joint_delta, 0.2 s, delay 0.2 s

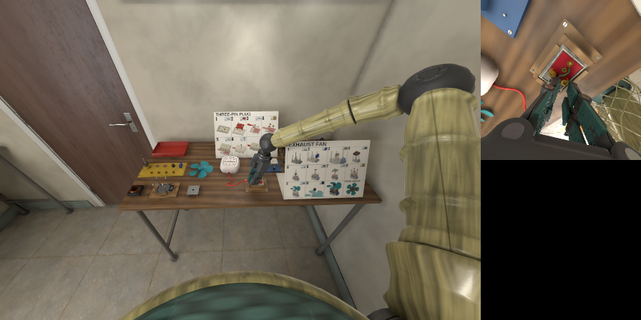R joints 118 33 38 106 127 43 112, 697 -127 70, -10 27 -96, -94 -35 0, 17. Torso joints 703. Camera 134 -8 709, 75 -7 -66, -9 -100 0

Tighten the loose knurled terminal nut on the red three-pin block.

R480509532485497558380501
